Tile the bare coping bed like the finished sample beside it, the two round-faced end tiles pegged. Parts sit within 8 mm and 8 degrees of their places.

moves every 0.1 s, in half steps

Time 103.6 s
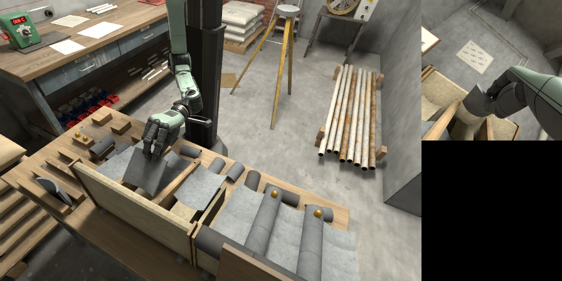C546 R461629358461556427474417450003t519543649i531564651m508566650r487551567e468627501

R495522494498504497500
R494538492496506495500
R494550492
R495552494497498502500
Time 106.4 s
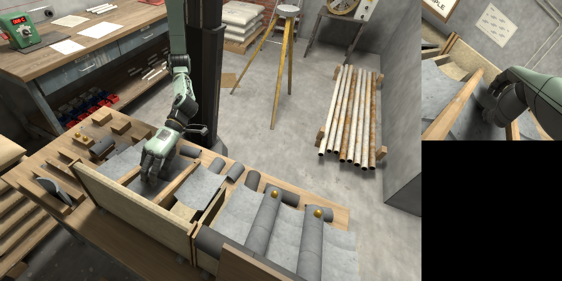C546 R460654357476586456459450424043t520525647i531586650m508589650r487548579e468625492

R498502494t500502501m500496500
R495500489
R494498492t500502501
hold
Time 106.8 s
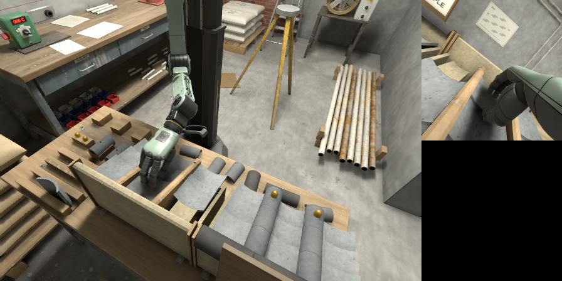C546 R459654355476587456460450423040t520526648i531585650m508585650r487548579e468624491

hold
hold
R501494502t499500500i500498500m500499500
R503486508t500499500i500495500m500496500
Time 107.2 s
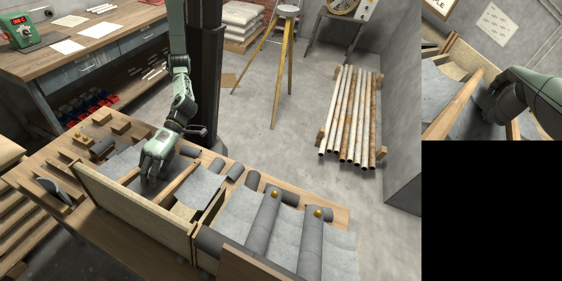C546 R459654355476587456459450424039t520527648i531585650m508585650r487548579e468624491

R500470520503500498500t500503500i499498500m500499500
R492456533505500496500t501509499i499497499m500497499r500500498
R466448542508500494500t500501500i500499500m500499500r500500501
R439454549511500492500t500501500m500498500r500500501
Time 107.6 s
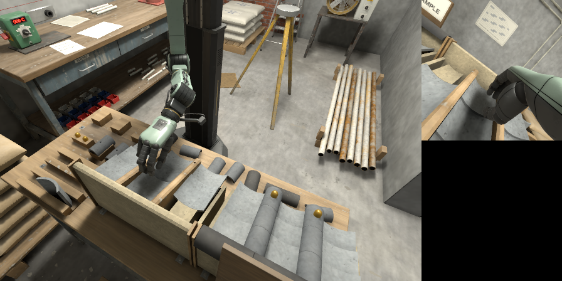C546 R457645362478589459458454422030t520532648i530581650m508582649r487548578e467626495

R418470547512502493500t500503500i500499500r500500501
R407484543512502493500t501513497i499494498m500495498r500500497
R403496536512500493500t499500500i500501500m500500501r500500501
R399500531512500493500t499496501i500502501m500501501r500500501
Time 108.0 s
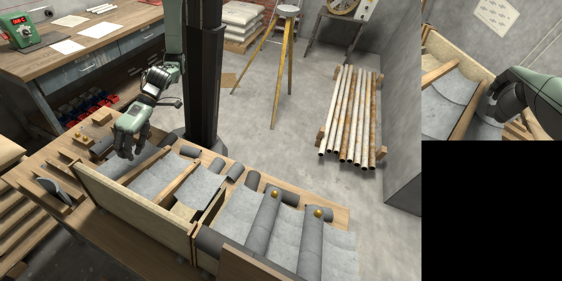C546 R440641371483593467456462419021t520538647i530577649m508578648r487548578e461627499

R398506527512502493500
R398508523510502493500
R399512514512500493500
R399516507514500495500
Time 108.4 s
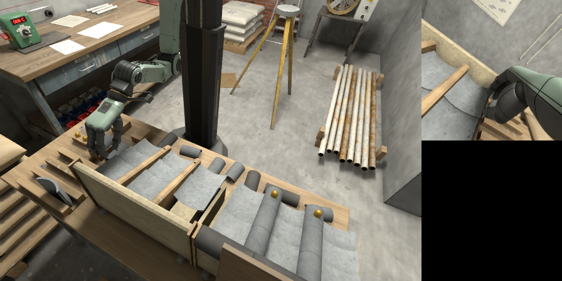C546 R415643377489596476454474415029t519532648i530581650m508580650r487548580e454626496

R398520495514500495500
R401526486512500493500
R404528471512500493500
R410530462514500495500
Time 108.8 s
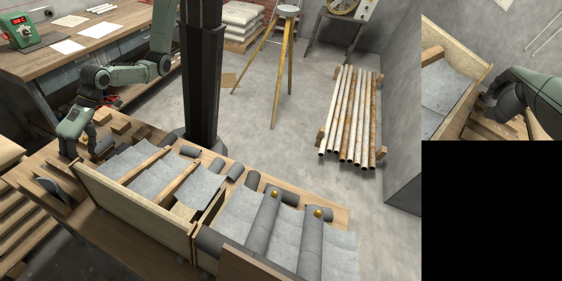C546 R393649374494599486453485413029t519532649i530581650m508580650r487548580e443620485

R421530456512502496500
R431528456512502496500
R439526460510500497500
R448526466508500497500
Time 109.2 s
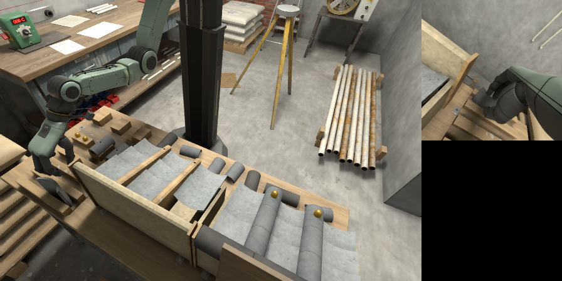C546 R377655366498600496453496412029t519532649i530581650m508580650r487548580e431609471

R453528470506500498500
R458524473504500499500
R466522480
R477518489
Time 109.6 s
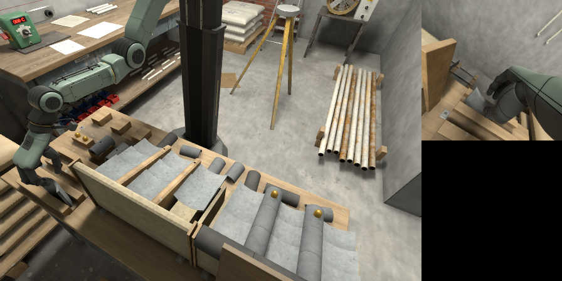C546 R369660361500600500453501412029t519532649i530581650m508580650r487548580e423598462

R492510496
hold
hold
hold
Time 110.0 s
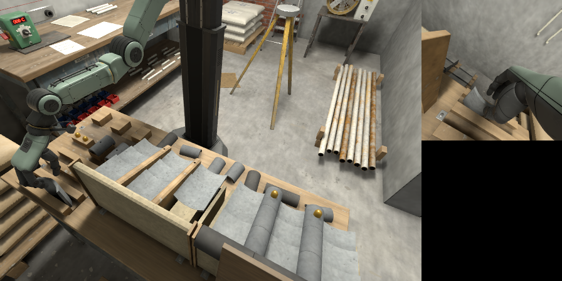C546 R366662360500600500453500412029t519532649i530581650m508580650r487548580e422597461

hold
R500508500t500501500i500498500m500499500
R500516500t500505500i500495500m500495500
R500522500i500494500
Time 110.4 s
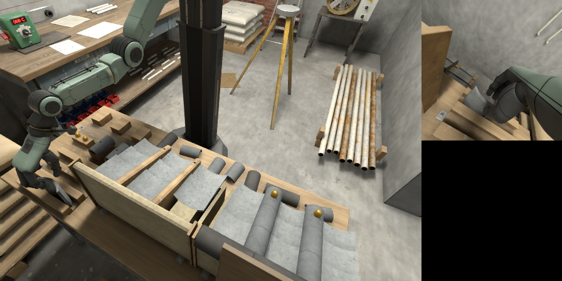C546 R367664360500600500453500412026t519534649i530578650m508579650r487548580e422597461

R500526500t500504500i500494500m500495500
R500522500t500504500i500494500m500495500
R500514500i500494500m500495500
Rt500504500i500494500m500495500
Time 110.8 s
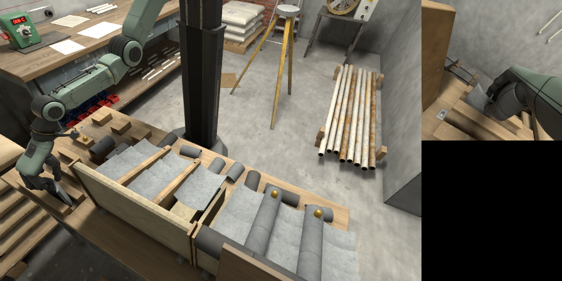C546 R366668360500600500453500412013t519539649i530571650m508572650r487548580e422596460

Rt500504500i500494500m500495500
Rt500504500i500493499m500495500
Rt500499500i500498499m500495500
R500502500t500502499i500497499m500499499
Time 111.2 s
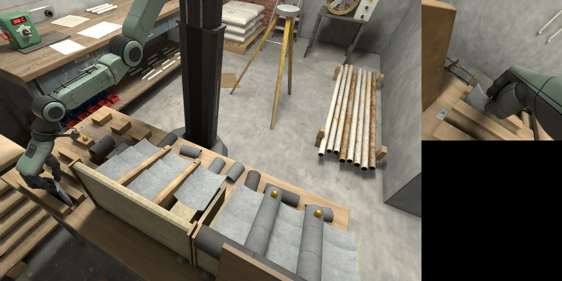C546 R366668360500600500453500412007t519540649i531565650m508566650r487548580e422596460

Rt501511497i499495498m500497498r500500499
Rt502519494i498491497m499494496r500500496
Rt502523492i497488496m499491496
R500498500m499491495r500500496
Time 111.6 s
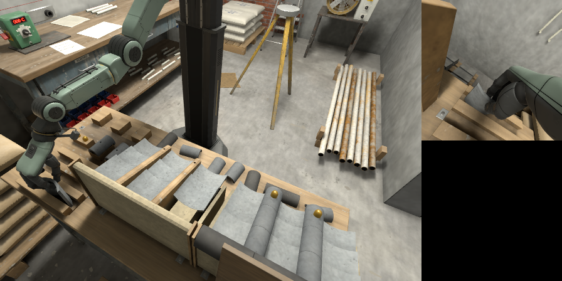C546 R366669360500600500453500412004t519542648i531565650m508566649r487548576e422596460

R500490500r500500497
R502476499r500500497
R502448499i498489495m499491496r500501497
R504422499497500502500
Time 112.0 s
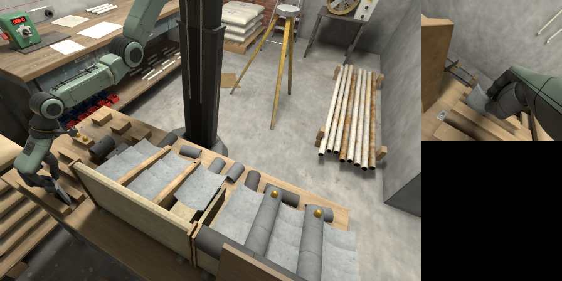C546 R367663360500600500453500412004t519542648i531564650m508566649r487549572e423597461

R515412497491500504500t503522492r500501497
R525416494488500507500
R539418489484500509500r500501497
R557418480481500511500
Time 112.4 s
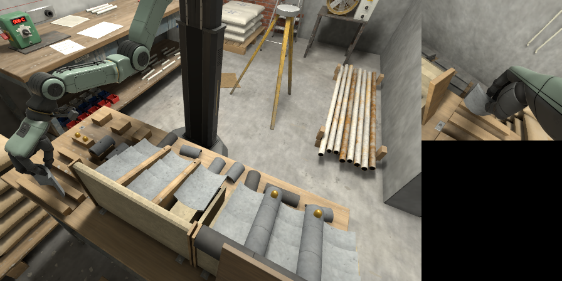C546 R372645358494599490453489412003t519543648i531564650m508566650r487550569e428604466

R571422475480500510500
R582428473480498510500r500501499
R586436475479498513500
R590440477479500513500
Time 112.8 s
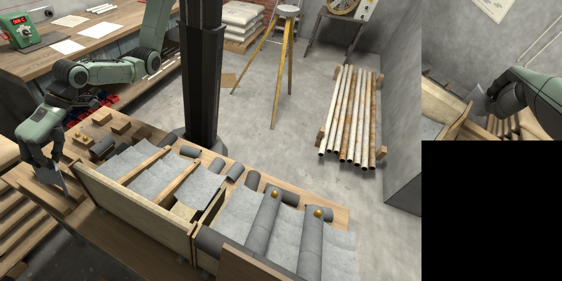C546 R389629352486596474455471415003t519543648i531564650m508566650r487551567e438610469

R592444477478500511500
R595446480480500510500
R597450484480498510500
R599456487478498511500
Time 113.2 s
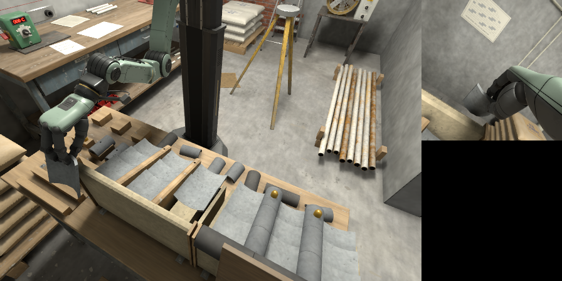C546 R409616347478589460459454421003t519543648i531564650m508566650r487551567e449614472

R603462492478500511500
R606470497480500510500
R609478500483500510500
R610488504481500511500
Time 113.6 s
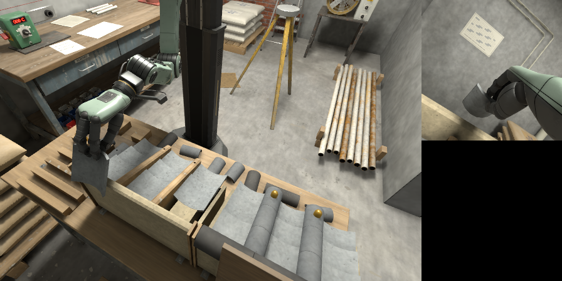C546 R429610345472581448462441429003t519543648i531564650m508567650r487551567e460618477

R609498507480500510500
R609506507481500509500
R610516504483500510500
R607526501483500510500
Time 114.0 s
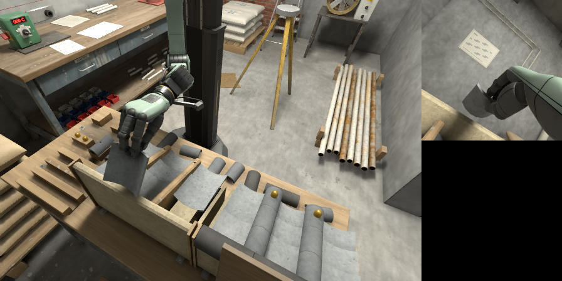C546 R456610346465569436467428439003t519543648i531565650m508567650r487551567e470621483

R606534497480500510500
R601540493480500510500t504521493m499490495
R596546489486498508500
R589552487492498503500
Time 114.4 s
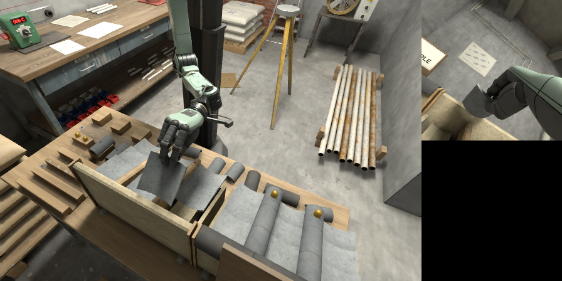C546 R479618344461557428473418449003t519543648i531565650m507567650r487551567e477620484

R569552487
R545542487
R524528492500500500500
hold
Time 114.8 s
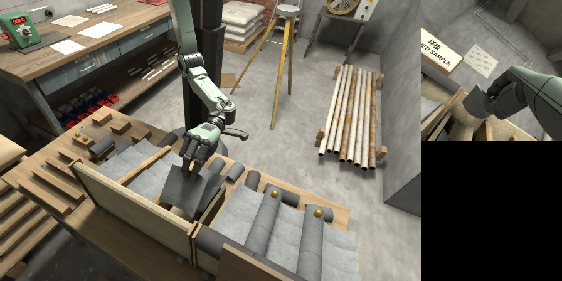C546 R490628342461556427474417451003t519543648i531565650m507567650r487551567e483617479

hold
hold
hold
hold
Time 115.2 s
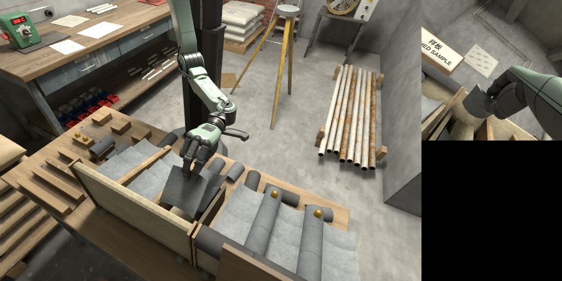C546 R491628342461556427473417450003t519543648i531565650m507567650r487551567e483617479

R498510497
R495522494499502498500
R493536490498504497500
R493548488496502498500
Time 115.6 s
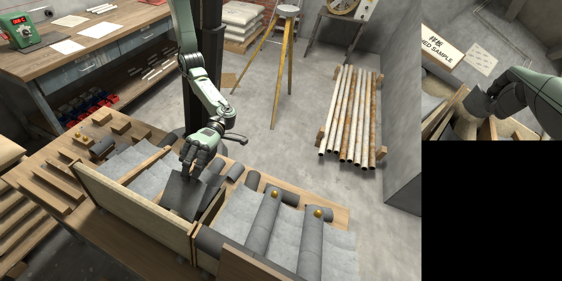C546 R490633340460556427472417451003t519543648i531565650m507567650r487551567e483616477

R497556492497500502500
R500554500495498506500
R502552506491498509500
R503552508490498507500
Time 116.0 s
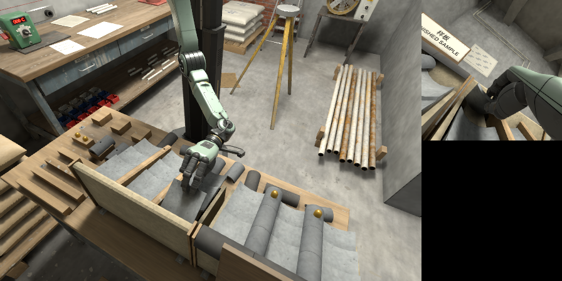C546 R490645340459551425475414455004t520542649i531564650m507565649r487551567e485613473

R501540502494498505500
R499528498497500502500
R499514498
hold
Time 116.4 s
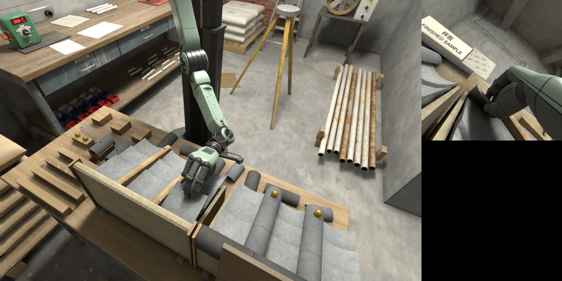C546 R490650340458546422478411459005t520540649i531563650m507565649r487551567e487610469

hold
R495510496509500496500t502518494i498493497m500495497
R494512495516500491500t501506498i499498499m500498499
R492506489525502487500t500501500i500501500m500500501
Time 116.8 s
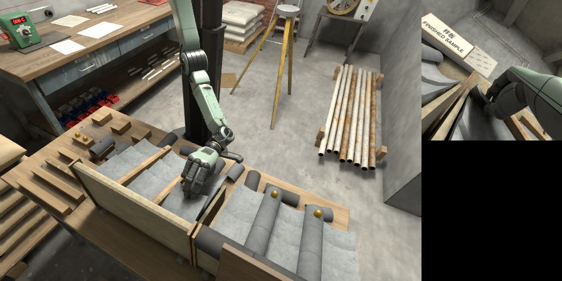C546 R490651340459551424476414455007t519538650i530563649m507565648r487551567e486611470

R489500485533502484500t500501500m500500501
R490496483533500481500t500503499i500502500m500500499
R491496484533500481500t500504499m500500499
R494498492533500481500t501506498i500503500m499502499
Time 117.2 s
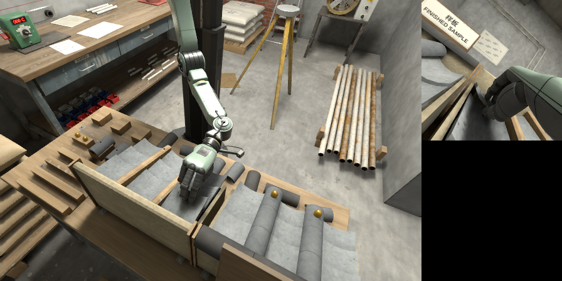C546 R489652338466572439466431437019t519529651i530566649m508568649r487551567e484613472

R497504500531500482500t501506497i501510500m499507500r500499503
R501510509528500484500t501505497i501515500m500511501r500499506
R506512515521500487500t500503497i500518500m501514501r500499506
R505508511512498493500t500499498m501515501r500499507
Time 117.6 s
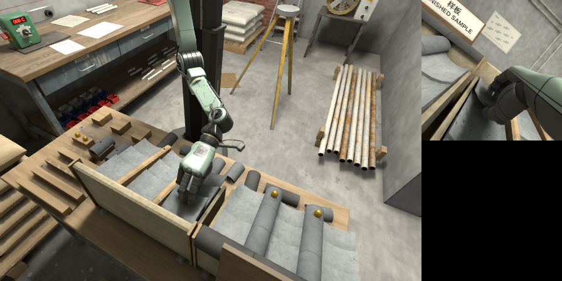C546 R490654340475585454459448425031t520530648i531581649m507580649r487550573e483613472

R501504502t500497499i500504500m501509500r500499506
R497500492t500497501m500501500r500499505
R496498488i500498500m500496500
R497498492
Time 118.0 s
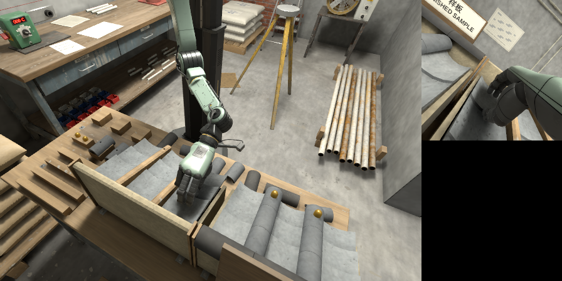C546 R489654339476587456459450423040t519527648i531585649m508587650r487549579e483612470

hold
hold
R502494503t500496500i500505500m500504500
R504484509t500491500i500508500m500508500
